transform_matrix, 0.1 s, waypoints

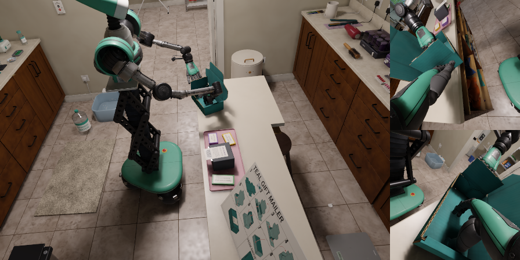R 483 -89 897, 1 2 -100, -35 94 1, 62, tips 14 8 124, 24 85 126, 6 85 125, -10 40 66, -21 39 59. L 382 157 929, -3 8 -100, -37 93 9, 28, tips 55 -104 74, 26 -140 101, 6 -153 103, -18 -145 98, -39 -121 88. Base. Camera 409 -1493 2007, -2 73 -68, 100 -5 -8
right matrix: -0.935 -0.354 0.008 0.483 -0.354 0.935 0.015 -0.089 -0.013 0.012 -1.000 0.897; gripper: 0.062; thumb: 0.014 0.008 0.124; index: 0.024 0.085 0.126; middle: 0.006 0.085 0.125; ring: -0.010 0.040 0.066; little: -0.021 0.039 0.059
left matrix: -0.929 -0.369 -0.030 0.382 -0.370 0.925 0.083 0.157 -0.003 0.088 -0.996 0.929; gripper: 0.028; thumb: 0.055 -0.104 0.074; index: 0.026 -0.140 0.101; middle: 0.006 -0.153 0.103; ring: -0.018 -0.145 0.098; little: -0.039 -0.121 0.088
base: 0.000 0.000 0.000

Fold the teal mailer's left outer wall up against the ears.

right matrix: -0.934 -0.356 0.002 0.482 -0.356 0.934 0.006 -0.090 -0.004 0.004 -1.000 0.885; gripper: 0.059; thumb: 0.013 0.012 0.123; index: 0.024 0.086 0.125; middle: 0.006 0.088 0.126; ring: -0.010 0.040 0.065; little: -0.022 0.040 0.060
left matrix: -0.927 -0.374 -0.032 0.382 -0.375 0.923 0.083 0.158 -0.002 0.089 -0.996 0.928; gripper: 0.029; index: 0.027 -0.143 0.097; middle: 0.004 -0.155 0.099; little: -0.041 -0.123 0.084
base: 0.000 0.000 0.001
